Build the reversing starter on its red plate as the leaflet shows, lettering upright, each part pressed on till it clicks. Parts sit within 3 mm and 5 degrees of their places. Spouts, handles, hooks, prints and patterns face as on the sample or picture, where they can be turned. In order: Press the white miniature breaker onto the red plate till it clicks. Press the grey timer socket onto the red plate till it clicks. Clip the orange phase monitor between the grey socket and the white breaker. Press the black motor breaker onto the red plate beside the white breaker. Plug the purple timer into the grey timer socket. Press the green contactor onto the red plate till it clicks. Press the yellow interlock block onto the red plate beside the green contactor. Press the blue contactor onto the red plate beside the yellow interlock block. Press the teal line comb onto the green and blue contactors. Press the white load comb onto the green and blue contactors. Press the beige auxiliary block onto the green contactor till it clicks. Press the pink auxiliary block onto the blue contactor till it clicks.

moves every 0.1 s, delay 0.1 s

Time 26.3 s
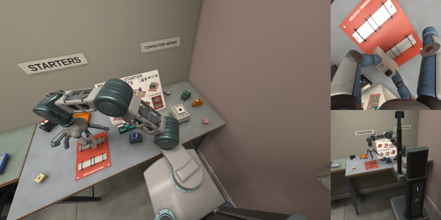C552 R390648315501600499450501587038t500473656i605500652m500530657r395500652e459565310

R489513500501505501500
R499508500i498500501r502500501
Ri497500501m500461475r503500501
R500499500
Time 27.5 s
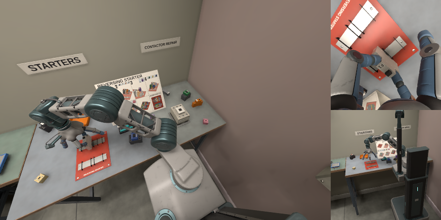C552 R383654314500600501458499591038t500473656i597500656m500530657r403500656e452570308

R500507500
R500508499
R501509500
R501509500
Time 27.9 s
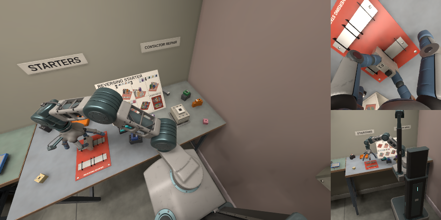C552 R383657314501600502458499591038t500473656i597500656m500530657r403500656e451571308

R501511500
R500513500
Rt500525487m500461477
R499513500
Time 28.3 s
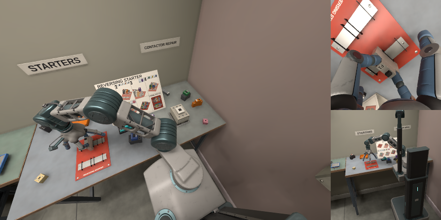C552 R382659315500600502458498591038t500473655i597500656m500530656r403500656e450572308

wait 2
R499506500
R499501500
R499498499
R499496499
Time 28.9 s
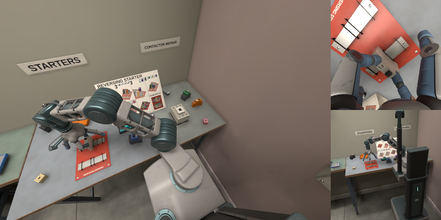C552 R383658315501600502458498591038t500473655i597500656m500530656r403500656e451571308

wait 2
R499498499t500520491m500469484
R499499499t500507498m500489496
Rt500499500m500501500
Rt500497500m500503500
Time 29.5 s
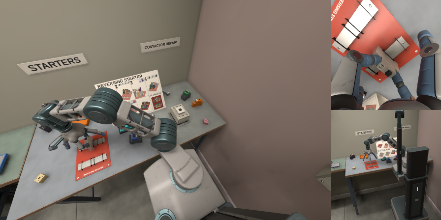C552 R383658315501600502458498591040t500472656i597500656m500531657r403500656e451571308

Rt500497500m500503500
hold
R500499500
R500494500t500497500i506500497r494500497
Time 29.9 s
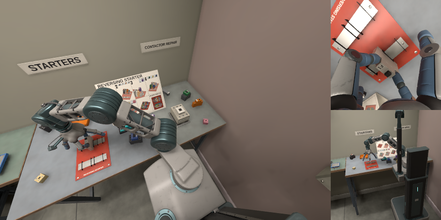C552 R383658314501600502457498590046t500469656i597500656m500534657r403500656e451571307

R502487501t500492501i515500491m500505500r485500491
R513482508t500480501i517500490m500518500r482500490
R524480515t500480501i517500489m500519501r483500489
R535484522i513500490r487500490
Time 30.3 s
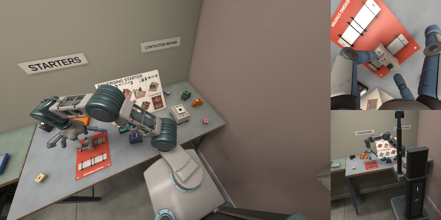C552 R386652317501600502457498590070t500455657i612500648m500544657r388500648e454569308

R542490525i509500492m500507500r492500493
R545494527r495500495
R547495528i503500497r497500497
R547495529e541489515
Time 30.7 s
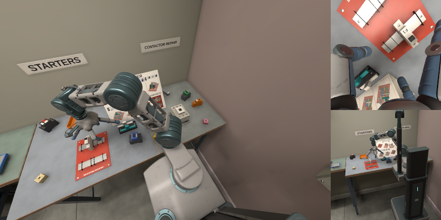C552 R401648326500600502457498590089t500446657i622500640m500554658r378500640e469561314

R547496529
R548496529
R548496528
R548496529
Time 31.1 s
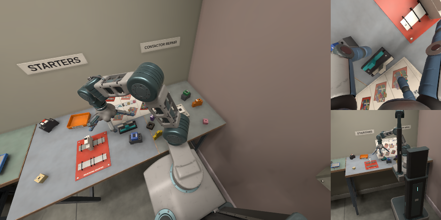C552 R424646340500600502457498590090t500446657i624500638m500554657r376500638e487556319

R548496530
R548497529500496499500
R548497528500492499500
R548496529500490500500
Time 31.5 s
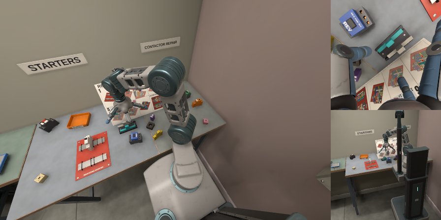C552 R445645352501600502454498589090t500446657i624500638m500555657r376500638e503552322

R548496529500488500500
R548497529500487499500
R547497529500488499500
R547496529499488499500
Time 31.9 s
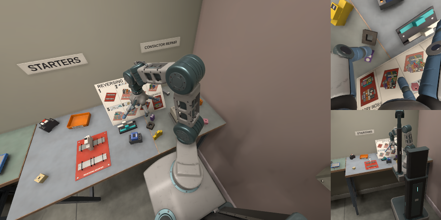C552 R465643365500600502438498579090t500446657i624500638m500555657r376500638e517551323

R548496530500487500500
R548496530500487500500
R547497529500488499500
R546498530500488499500
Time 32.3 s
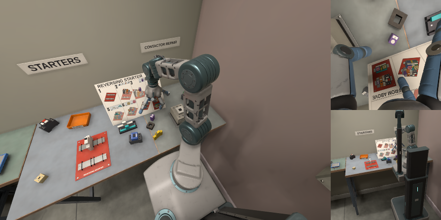C552 R483642376499600501426499568090t500446657i624500638m500555657r376500638e527551324

R545499532500487500500
R545500534500487500500
R543501536500488499500e513508520
R539504539500488499500
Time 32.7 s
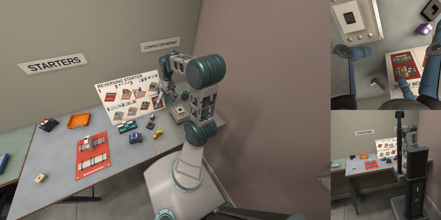C552 R502641390499600501415499552090t500446657i624500638m500555657r376500638e533552329

R535507542500487500500
R526513546501487500500
R516518548501487499500
R502522548501488499500
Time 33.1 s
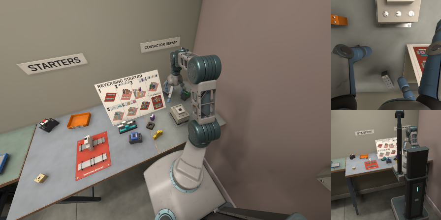C552 R518645410499600500406499533090t500446657i624500638m500555657r376500638e536558342

R490526547501488500500
R484527543501490500500
R484525538501493499500
R488519526501496500500
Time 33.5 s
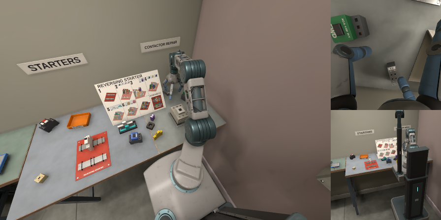C552 R515656429500600499402500518090t500446657i624500638m500555657r376500638e531571360

R492514514
R496507506502500500500
hold
hold
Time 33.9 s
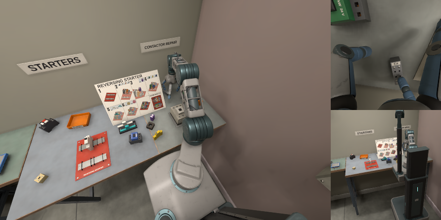C552 R513661435500600500401500515090t500446657i624500638m500555657r376500638e527579366

hold
R501504499
R502508497
R501509497
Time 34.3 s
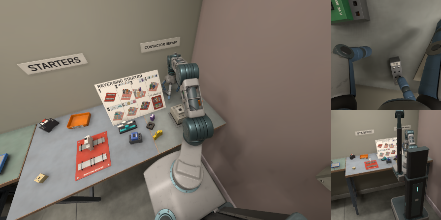C552 R513662435500600500401500515090t500446657i624500638m500555657r376500638e527578366

R502507499
R506505502
R512502504
R518502506
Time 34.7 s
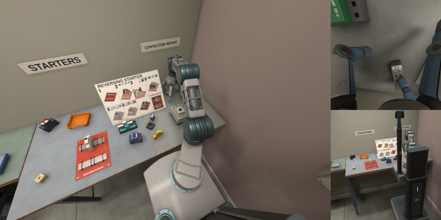C552 R514664435500600501401500515091t500446657i624500638m500556657r376500638e528579367

R522502507
R523501507m500497500
R524501507
R523501507
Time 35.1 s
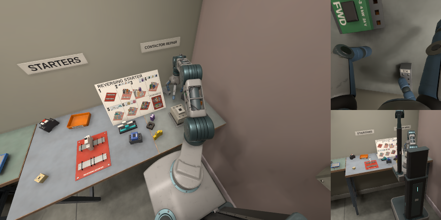C552 R523664438499600500401499515091t500446657i624500638m500556657r376500638e532581368

R521500506m500499500
R518500506
R515499505
R508495503500501500500
